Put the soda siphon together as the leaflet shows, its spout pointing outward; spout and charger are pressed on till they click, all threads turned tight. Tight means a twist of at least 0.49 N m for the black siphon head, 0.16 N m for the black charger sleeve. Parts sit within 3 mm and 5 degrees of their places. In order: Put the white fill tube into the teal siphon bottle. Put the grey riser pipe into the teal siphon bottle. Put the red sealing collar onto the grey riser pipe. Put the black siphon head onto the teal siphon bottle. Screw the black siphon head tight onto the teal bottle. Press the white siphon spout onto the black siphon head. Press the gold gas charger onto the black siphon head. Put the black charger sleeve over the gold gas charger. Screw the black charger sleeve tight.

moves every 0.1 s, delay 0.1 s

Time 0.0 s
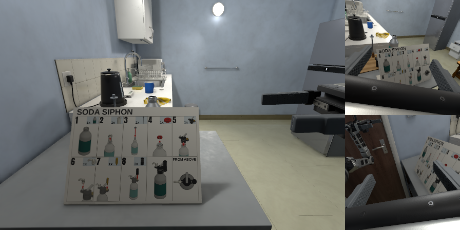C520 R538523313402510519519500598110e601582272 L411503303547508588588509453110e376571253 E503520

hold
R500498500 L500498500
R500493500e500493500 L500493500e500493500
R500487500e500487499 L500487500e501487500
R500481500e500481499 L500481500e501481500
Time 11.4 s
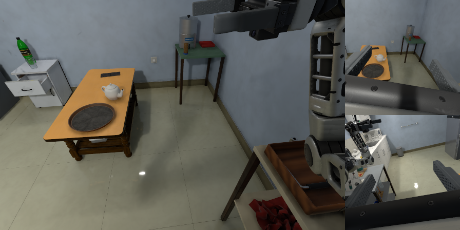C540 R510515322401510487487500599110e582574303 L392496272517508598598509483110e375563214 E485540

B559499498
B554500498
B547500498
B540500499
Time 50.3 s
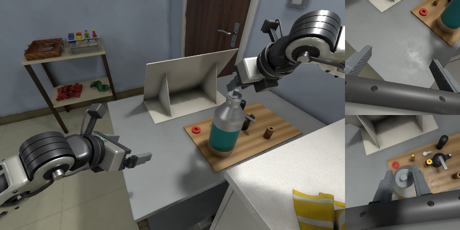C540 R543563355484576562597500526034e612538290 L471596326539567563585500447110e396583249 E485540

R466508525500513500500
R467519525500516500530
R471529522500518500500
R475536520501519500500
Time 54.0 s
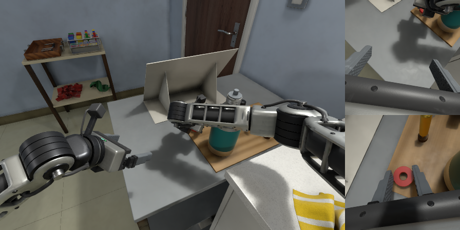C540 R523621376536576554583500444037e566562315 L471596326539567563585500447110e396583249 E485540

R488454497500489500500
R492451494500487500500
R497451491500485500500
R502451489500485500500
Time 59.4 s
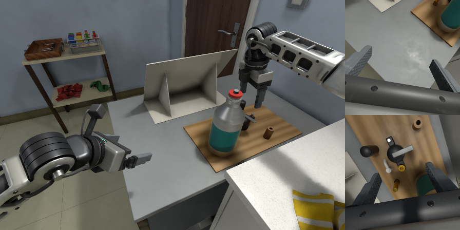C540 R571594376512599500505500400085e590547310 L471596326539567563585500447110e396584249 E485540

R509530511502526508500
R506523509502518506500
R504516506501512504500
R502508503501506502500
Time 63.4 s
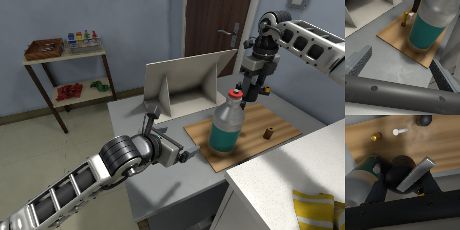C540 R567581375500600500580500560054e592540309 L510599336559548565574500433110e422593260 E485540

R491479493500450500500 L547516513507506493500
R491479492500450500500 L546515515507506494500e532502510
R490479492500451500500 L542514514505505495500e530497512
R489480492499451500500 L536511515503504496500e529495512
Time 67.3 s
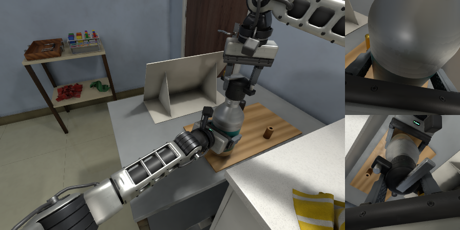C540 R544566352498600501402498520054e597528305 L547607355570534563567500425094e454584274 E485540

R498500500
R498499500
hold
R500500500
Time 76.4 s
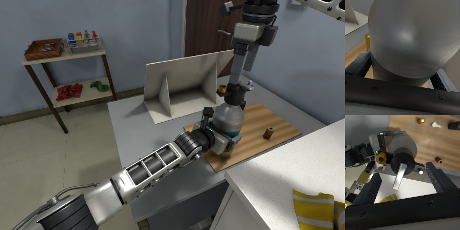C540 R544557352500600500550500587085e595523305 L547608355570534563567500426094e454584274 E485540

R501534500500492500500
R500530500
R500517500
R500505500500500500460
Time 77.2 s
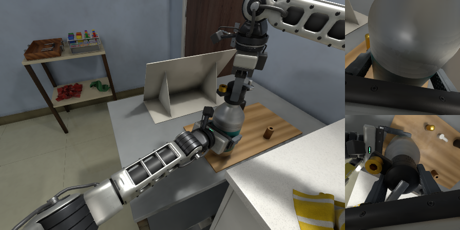C540 R544570352500600500540500592054e597527305 L547608355570534563567500426094e454584274 E485540

R500500500500523500490
R500500500500544501500
R500500500500555501500
R499500500500556500500e500495499
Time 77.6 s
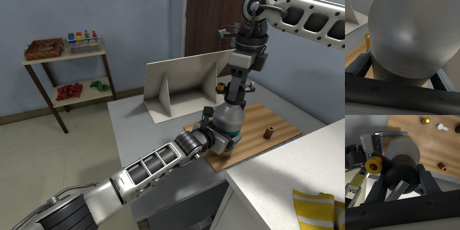C540 R544570352500600500575500566054e597527305 L547608355570534563567500425094e454584274 E485540

R500500500500556500500
R500500500500557500500
R500500500500557500500
R500500500501556500500
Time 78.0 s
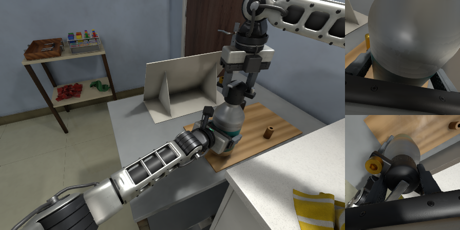C540 R544570352500600500599500489054e597526304 L547607355570534563567500425094e454584274 E485540

R500500500501556500500
R501500500500557500500
R501500501500557500500e501497499
R501500500500556500500
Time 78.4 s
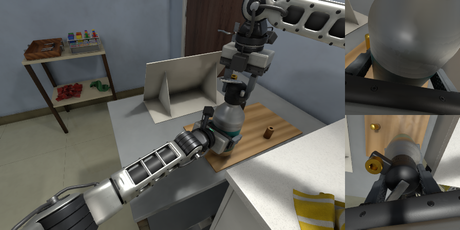C540 R544570352500600500558500419054e597526304 L547607355570534563567500425094e454584274 E485540

R501501500500556500500
R500501500500555500500
R500501500500545500500
R501500500500532500500
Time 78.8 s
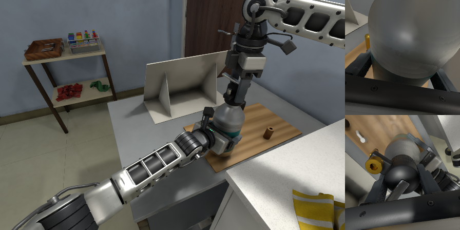C540 R544571352500600500481500402054e597526304 L547608355570534563566500425094e454584274 E485540

R501500500500518500500e500496499
R501500500500507500531
R500500499500501499500
hold
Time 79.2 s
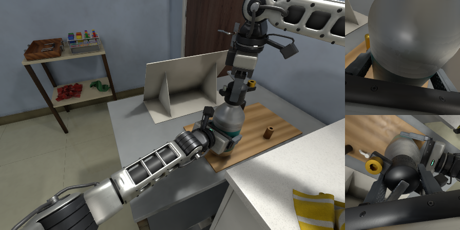C540 R544570352500600500460500408085e597525304 L547608355570534563567500425094e454584274 E485540

hold
hold
hold
R500486500
R500471500500499500500
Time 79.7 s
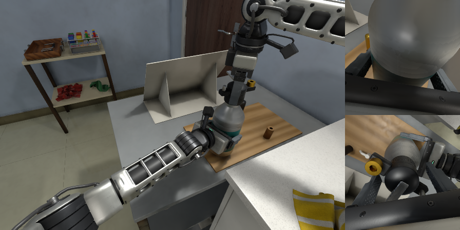C540 R544570352500600500460500408085e597524304 L547608355570534563567500425094e454584274 E485540

R500465500500495500500
R500468501500488500500
R500480500500470500500
R500491500500453500500
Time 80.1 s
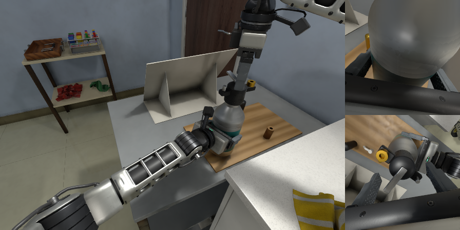C540 R544555352500600500482500402085e595520305 L547608355570534563567500425094e454584274 E485540

R500498500500445500500
R499500501500443500500
R500501500500443500500e500500500
R500500500500443500500
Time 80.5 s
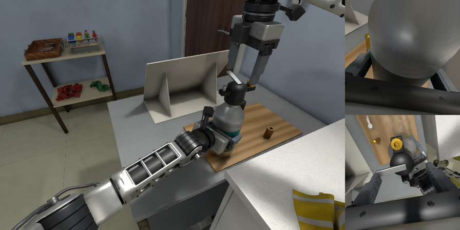C540 R544555352500600500561500421085e595521305 L547608355570534563567500425094e454584274 E485540

R500500500500443500500
R500500500500443500500
R500500500500443500500
R500500500501444500500
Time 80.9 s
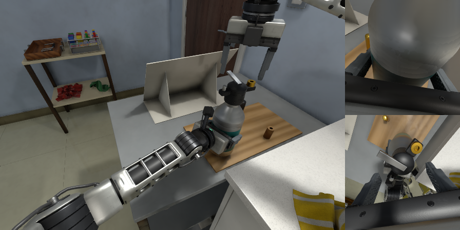C540 R544555352500600500599500483085e595522305 L547608355570534563567500425094e454584274 E485540

R500500500501444500500
R501500500500443500500e500499500
R500502500500443499500
R500505500500446500500
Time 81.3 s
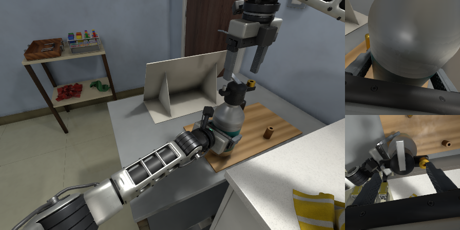C540 R544555352500600500571500570085e595522306 L547608355570534563567500426094e454584274 E485540

R500518500500462500500
R500530500500479500500
R500535500
R500530500500498500500
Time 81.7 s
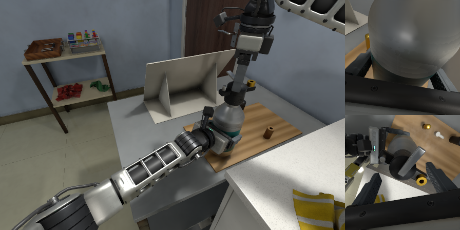C540 R544564352500600500540500592085e596527305 L547608355570534563567500426094e454584274 E485540

R500517500
R499506500500500500460
R500501500500500500460
R500500500500500500460
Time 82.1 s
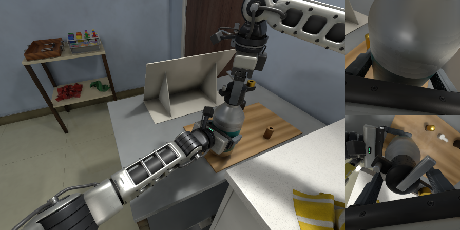C540 R544571352500600500539500592053e597529305 L547608355570534563567500425094e454584274 E485540

R500500499500500500490
R500500500500504500490
R500500500500524500490
R500500500500545501500
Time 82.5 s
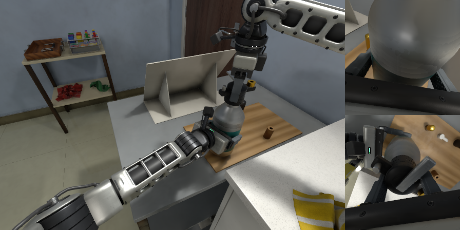C540 R544571352500600500545500589054e597529305 L547608355570534563567500425094e454584274 E485540

R500500499500554500500e501497499
R500500500500556500500
R500500500500556500500
R500500500500556500500
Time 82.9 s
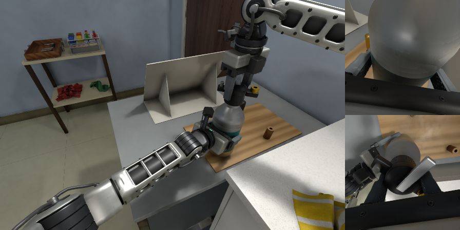C540 R544571352500600500595500530054e597529305 L547608355570534563567500425094e454584274 E485540

R500500500500556500500e500496499
R500500500501557500500
R500500500501557500500
R500500500500556500500
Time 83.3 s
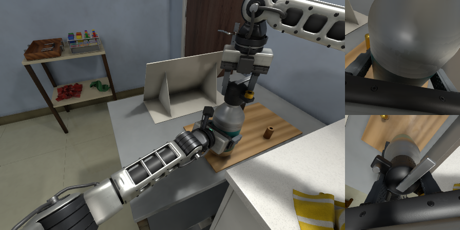C540 R544571352500600500586500449054e597527305 L547607355570534563567500425094e454584274 E485540

R500500500500556500500
R500500500500557500500
R501500500500557500500
R501500500500554500500e501497499
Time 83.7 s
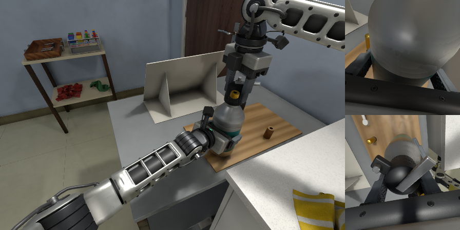C540 R544571352500600500520500402054e597528305 L547607355570534563567500425094e454584274 E485540

R500500500500545500500
R500500499500533500500
R500500499500518500500
R500500500500506500531
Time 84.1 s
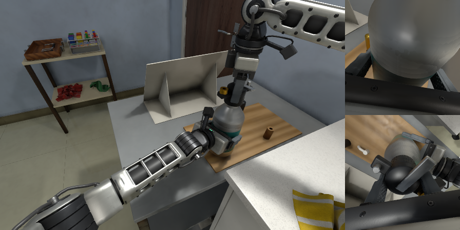C540 R544571352500600500462500407054e597527304 L547608355570534563566500425094e454584274 E485540

hold
R500500500
hold
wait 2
R500485500
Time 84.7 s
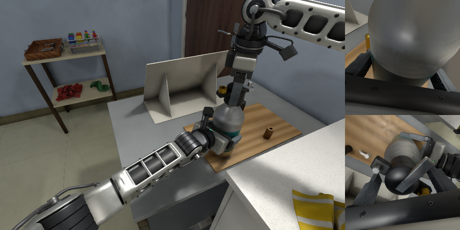C540 R544571352500600500460500408085e597527304 L547608355570534563567500425094e454584274 E485540

R500471500500499500500
R500465500500495500500
R500468500500488499500
R500479500500469500500
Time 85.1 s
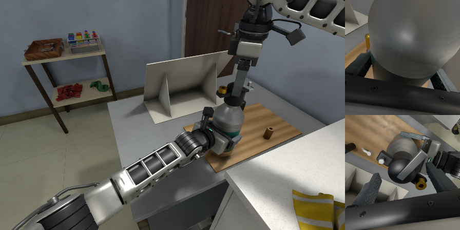C540 R544560352500600500465500406085e595523305 L547608355570534563567500426094e454584274 E485540

R500491500500451500500e498496500
R500498500500442500500e499498500
R499499500500440500500
R500500500500440500500
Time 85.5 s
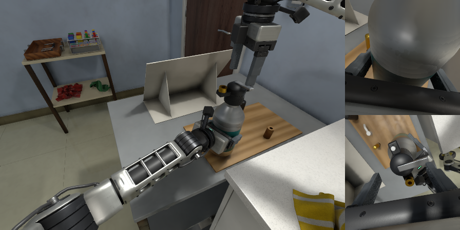C540 R544555352500600500536500407085e595522305 L547608355570534563567500426094e454584274 E485540

R500501500501441500500
R500501500501441500500
R500500500500441499500
R500500500500441499500
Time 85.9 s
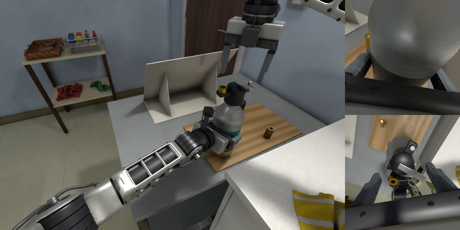C540 R544555352500600500595500469085e595523306 L547608355570534563567500426094e454584274 E485540

R500500500500440500500e501499499
R501500500500440500500e502493497
R500500500500441500500
R500500500500441500500
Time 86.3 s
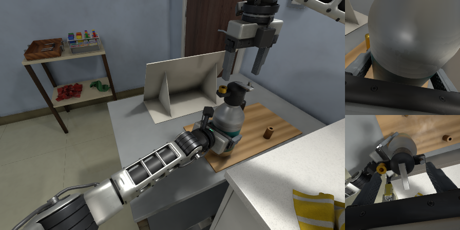C540 R544555352500600500584500554085e595522305 L547608355570534563567500426094e454584274 E485540

R500500500500440500500
R500500500500440500500e500499500
R500500500500441500500
R500500500500441500500
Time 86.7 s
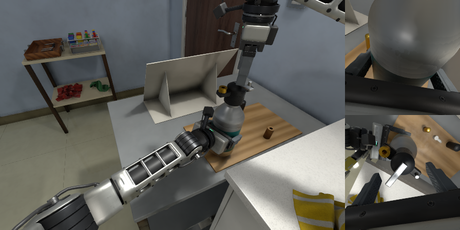C540 R544556352500600500511500599085e595523306 L547608355570534563567500426094e454584274 E485540

R500500500500441500500
R500501500500440500500
R500505500500443500500
R500518500500460499500
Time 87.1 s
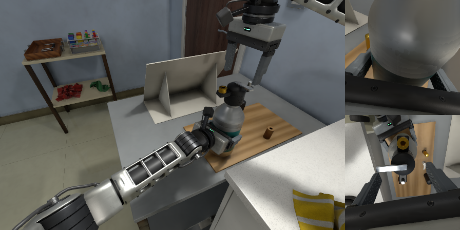C540 R544556352500600500431500572085e595525306 L547608355570534563567500426094e454584274 E485540

R500531500500479500500
R500535500500492500500e506510497
R500530500
R500517500
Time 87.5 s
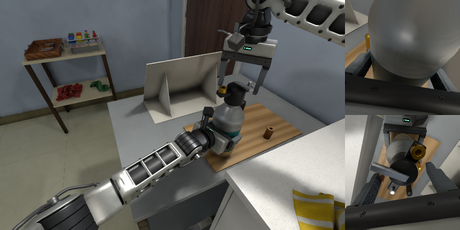C540 R544568352500600500413500549085e597529305 L547608355570534563567500426094e454584274 E485540

R500506500500500500460
R500500500500500500460
R500499500500500500460
R500499500500501500460
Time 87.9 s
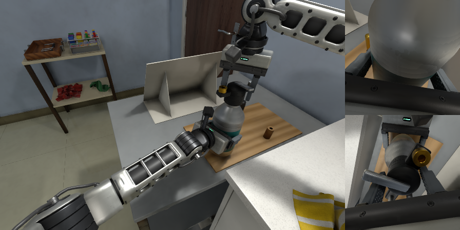C540 R544571352500600500413500549054e597530305 L547608355570534563567500425094e454584274 E485540

R500499500500501500490
R500499500500500500490
R500499500500500500490
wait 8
R501499500500524500500
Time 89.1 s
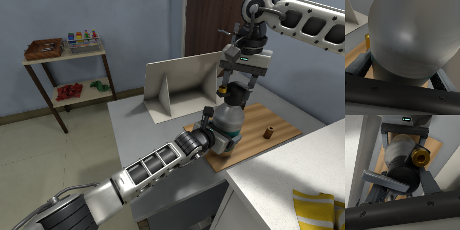C540 R544571352500600500413500549054e597530305 L547608355570534563567500425094e454584274 E485540

R501499500500548500500
R500499499500558500500
R500499499500559500500
R500499499500559500500e501497499
